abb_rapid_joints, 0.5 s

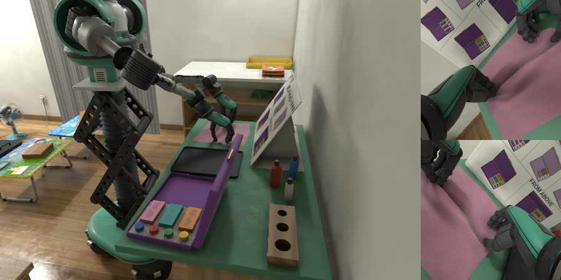R joints 66 37 -107 96 20 -52 89, 472 -94 815, 1 1 -100, 100 9 1, 33, tips 15 22 125, 21 70 125, 4 69 125, -13 70 122, -28 72 109. L joints 14 12 -26 88 17 -56 -1, 499 85 816, 1 0 -100, -90 43 -1, 0, tips 14 -42 125, 22 -50 126, 4 -49 126, -12 -47 122, -28 -49 109. Torso joints 367. Base. Camera 499 -1200 1358, -6 89 -45, 100 6 -2
T_ROB_R: MoveAbsJ [66.4,36.8,-107.3,95.6,20.2,-51.7,88.6], vmax, fine, tool0;
T_ROB_R: g_MoveTo 32.6;
T_ROB_R: Set_thumb [14.7,21.9,124.6];
T_ROB_R: Set_index [20.8,69.6,125.4];
T_ROB_R: Set_middle [4.3,69.4,125.3];
T_ROB_R: Set_ring [-12.7,69.5,121.9];
T_ROB_R: Set_little [-28.0,71.8,109.1];
T_ROB_L: MoveAbsJ [14.0,12.4,-25.6,87.8,16.6,-56.4,-0.9], vmax, fine, tool0;
T_ROB_L: g_MoveTo 0.0;
T_ROB_L: Set_thumb [13.5,-41.6,125.4];
T_ROB_L: Set_index [21.9,-50.4,125.7];
T_ROB_L: Set_middle [3.6,-48.9,126.1];
T_ROB_L: Set_ring [-12.4,-47.0,121.8];
T_ROB_L: Set_little [-27.7,-49.2,109.5];
Set_torso [366.9];
Set_base [0.0,0.0,0.0];

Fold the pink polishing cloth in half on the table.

T_ROB_R: g_MoveTo 40.8;
T_ROB_R: Set_thumb [14.7,17.9,124.7];
T_ROB_R: Set_index [20.8,73.6,125.4];
T_ROB_R: Set_middle [4.3,73.4,125.3];
T_ROB_R: Set_ring [-12.7,74.4,121.9];
T_ROB_R: Set_little [-28.0,75.7,109.1];
T_ROB_L: MoveAbsJ [14.0,12.3,-25.6,87.4,16.7,-56.1,-1.0], vmax, fine, tool0;
T_ROB_L: Set_thumb [18.5,-73.2,110.3];
T_ROB_L: Set_index [19.0,-33.3,117.9];
T_ROB_L: Set_middle [4.7,-41.2,121.3];
T_ROB_L: Set_ring [-12.4,-47.7,121.8];
T_ROB_L: Set_little [-27.6,-49.5,109.5];
